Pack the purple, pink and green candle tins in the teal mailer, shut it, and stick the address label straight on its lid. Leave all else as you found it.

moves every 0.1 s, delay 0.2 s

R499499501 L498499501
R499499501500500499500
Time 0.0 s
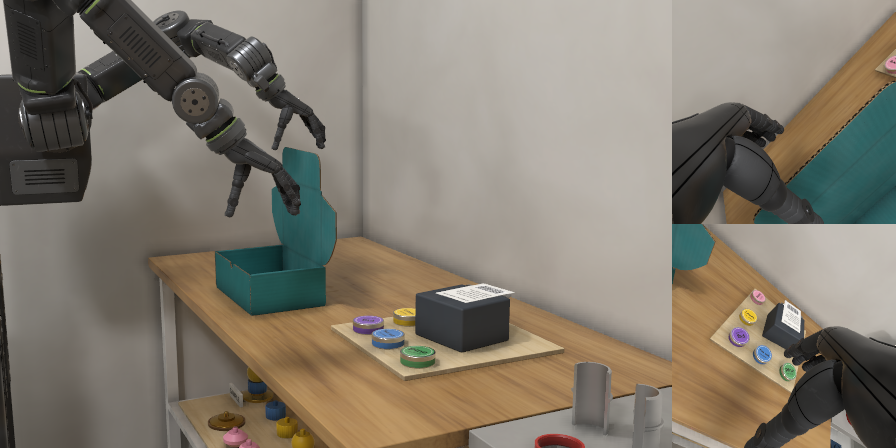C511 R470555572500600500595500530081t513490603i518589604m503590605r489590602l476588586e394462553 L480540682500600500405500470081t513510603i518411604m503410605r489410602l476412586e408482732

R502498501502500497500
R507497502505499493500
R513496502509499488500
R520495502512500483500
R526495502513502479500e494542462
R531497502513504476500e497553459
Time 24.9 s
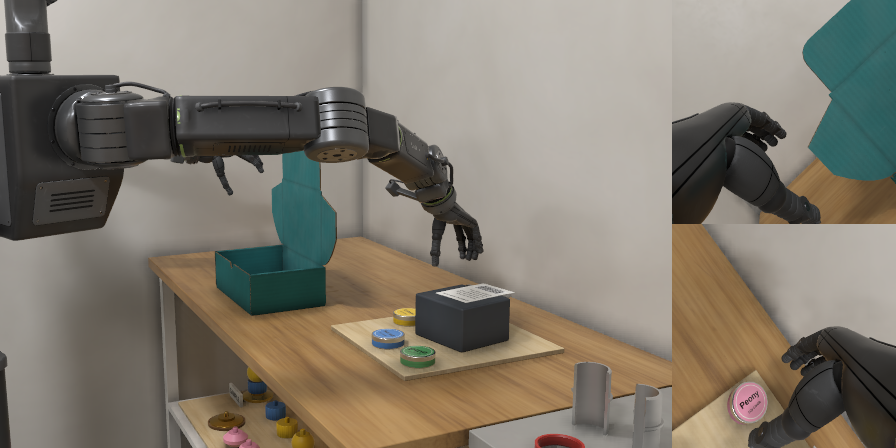C511 R554590628499600500573501568072t512497604i517582606m504582606r489582602l476582589e499523552 L447562715555583511419556484072t513503605i518418605m503418605r490418602l477419589e336515688

R498515500
hold
hold
hold
hold
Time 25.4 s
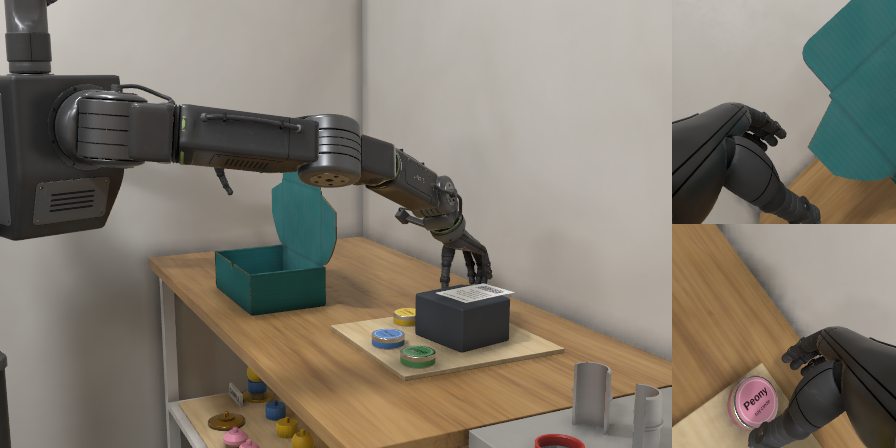C511 R557601629500600500573500568072t512497604i517582606m504582606r489582602l476582589e497531557 L447562715555583510419556484072t513503605i518418605m503418605r490418602l477419589e336515688

hold
hold
R497499499
hold
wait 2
R498512499t500503500i500498500m500498500r500498500l500498501e496506508
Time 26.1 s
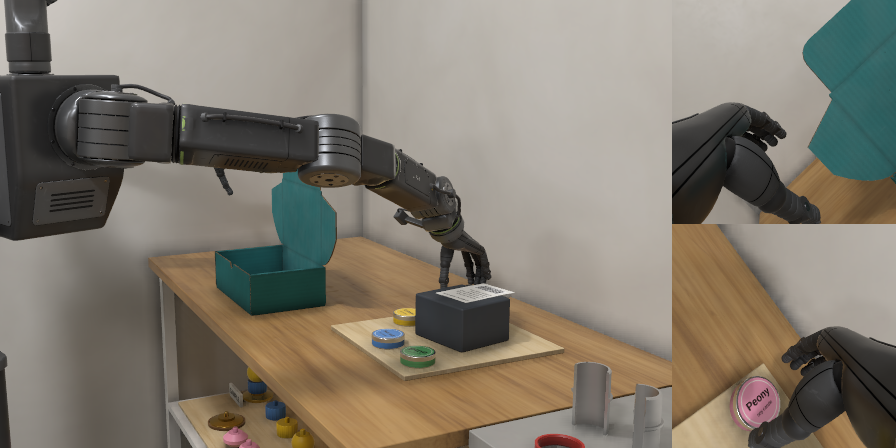C511 R557601629500600500573500568072t512497604i517582606m504582606r489582602l476582589e497531557 L447562715555583510419556484072t513503605i518418605m503418605r490418602l477419589e336515688

R498524499t500509500i500493500m500492500r500492500l500493503
R498529498t500512500i500489500m500489500r500488500l500489503
R498524498t500512500i500490500m500488500r500488500l501489502
R498514498t500510500i500490500m500488500r500489500l500494500
Rt500499500i500502500m500498500r500495500l500496500
R498502498t501514499i500495500m500498499r500499500l500499500
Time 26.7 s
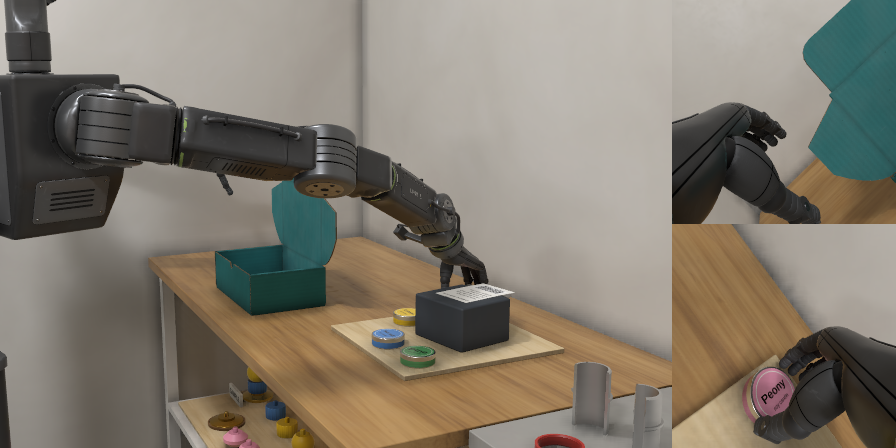C511 R557610629500600500573500568051t513508604i517571606m504571606r489570602l477570592e495537560 L447562715555583510419556484072t513503605i518418605m503418605r490418602l477419589e336515688

Rt502529494i500487498m500494498
Rt503540488i500479497m500489498
R499498499m500488498
R499486499t503538488i499477496m500485497r500498500l500498500
R499471499
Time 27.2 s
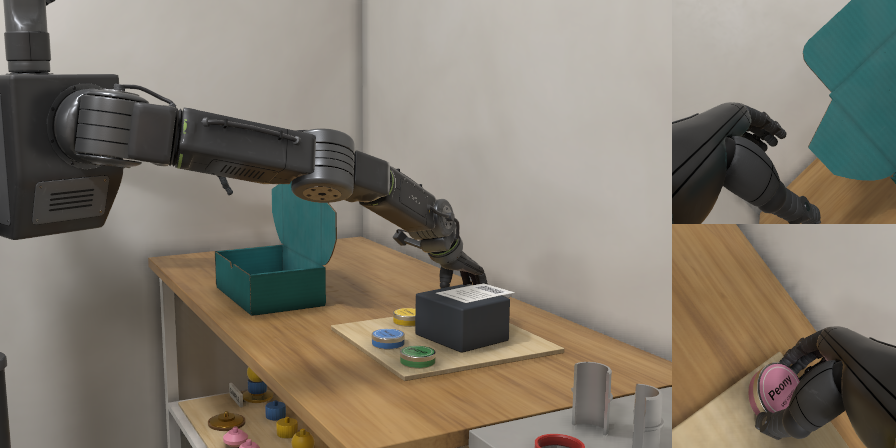C511 R556611629500600500573500568048t513511604i518571605m503572605r489567602l477569592e495537561 L447562715555583510419556484072t513503605i518418605m503418605r490418602l477419589e336515688

R497452498i499476496
R493441498t502537488r501495499e509460481
R480442494
R464451491
R449468487
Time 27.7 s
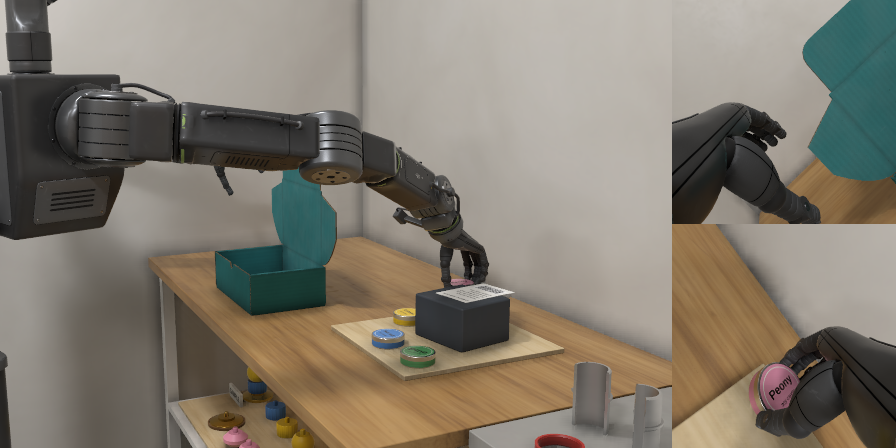C511 R556598629500600501573499568048t513511605i517572605m503572605r489566602l477567592e498528555 L447562715555583510419556484072t513503605i518418605m503418605r490418602l477419589e336515688

R439483485
R434493484
R432497484
R432499484e499495478
R432500484e499497481
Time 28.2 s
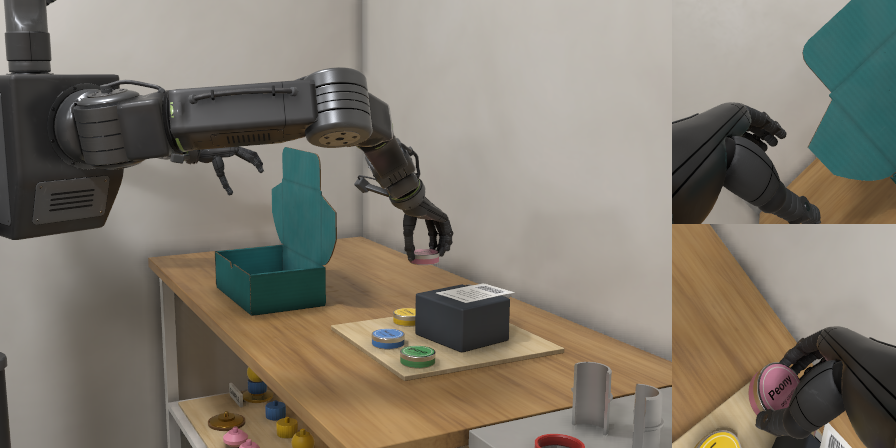C511 R536585624501600501574499568048t513511605i517571605m503572605r489565602l477567592e500514539 L447562715555583510419556484072t513503605i518418605m503418605r490418602l477419589e336515688

R431500484e499498486
R431500484e499500491
R432500485e499500499
R432500489
R436499503499500501500
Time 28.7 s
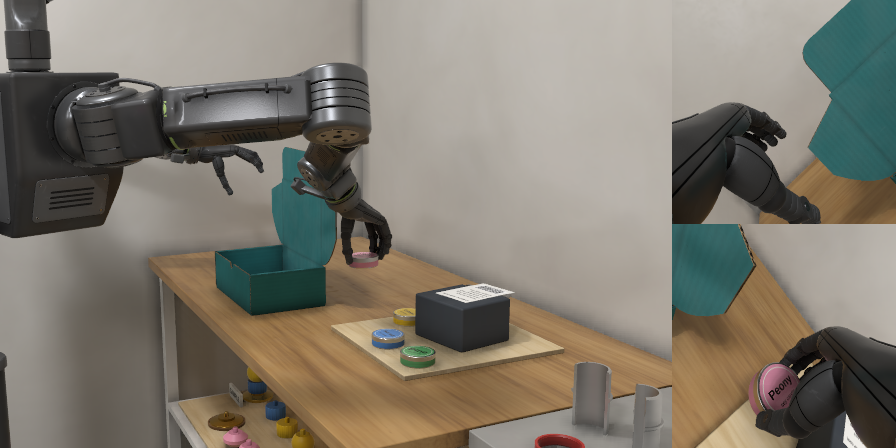C511 R508585617501600501574499568048t513511605i517571605m503572605r489565602l477567592e499513530 L447562715555583510419556484072t513503605i518418605m503418605r490418602l477419589e336515688

R441499519
R451500538t501538487m502485497e499498562
R461500551
R469500559
R472499561e483501568
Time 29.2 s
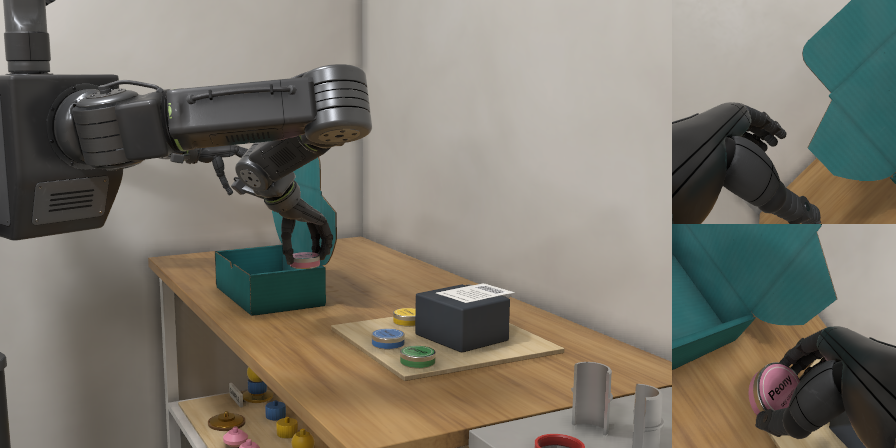C511 R482585620500600500574500568048t513511605i517571605m503572605r489565602l477567592e500513542 L447562715555583511419556484072t513503605i518418605m503418605r490418602l477419589e336515688

R473499562e476493568
R473499562e472493564
R475502562e469501560
R478507560t502537488i499478496e469512553
R483510552e471515544
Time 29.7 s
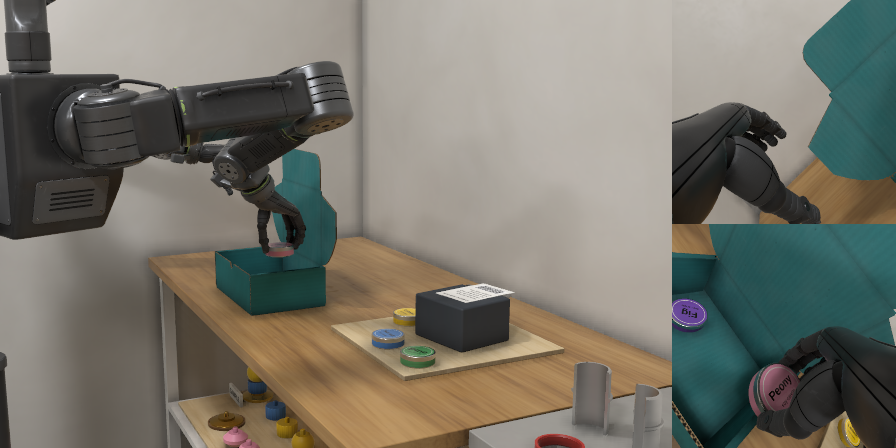C511 R470585646500600499574501568048t512511605i518571606m504572605r489565602l477567592e491512572 L447562715555583510419556484072t513503605i518418605m503418605r490418602l477419589e336515688

R488511541
R494508524t503536489i499479497m500486498
hold
R500501502t503535490
Rt502534490i499480497
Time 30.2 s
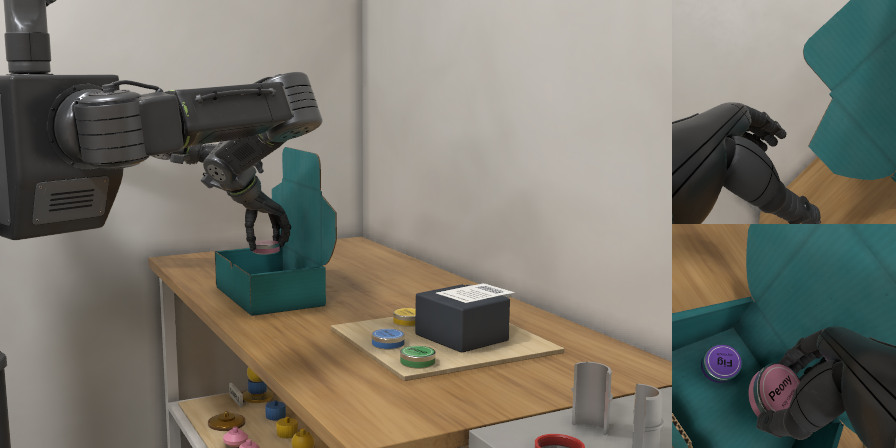C511 R462589668500600499574501568048t512511605i518571605m504572605r489565602l477567592e479517590 L447562716555583510419556484072t513503605i518418605m503418605r490418602l477419589e336515688

Rr500497500
Rt502534490
hold
hold
R502499498
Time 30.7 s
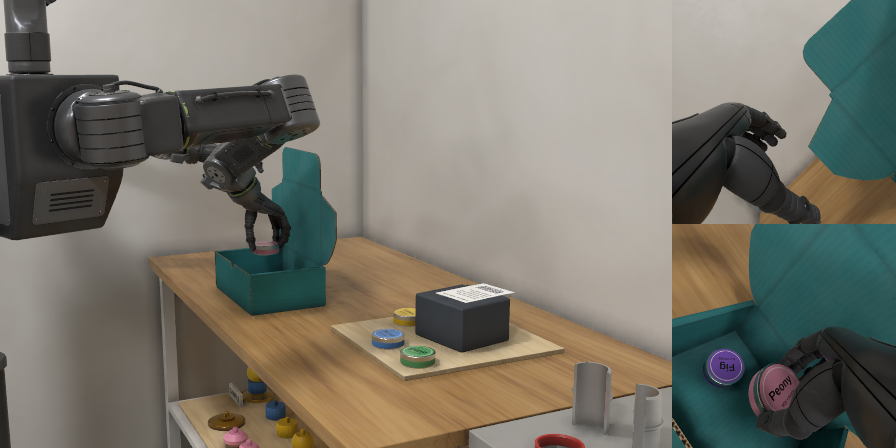C511 R462589668500600500574500568048t512511605i517571605m504572605r489565602l477567592e479517590 L447562716555583510419556484072t513503605i518418605m503418605r490418602l477419589e336515688

hold
R502499498
hold
hold
hold
